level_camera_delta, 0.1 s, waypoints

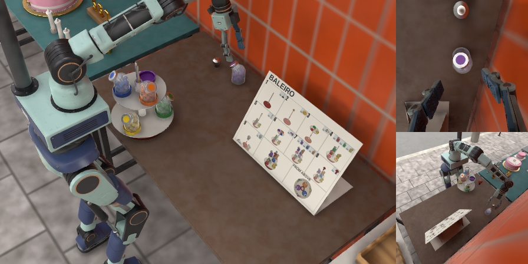R 142 1311 1579, 27 94 -18, 54 1 84, 80. Base. Camera 1463, 0 75 66, 100 0 0

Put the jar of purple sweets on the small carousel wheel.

R506527502500501500500 B499499500
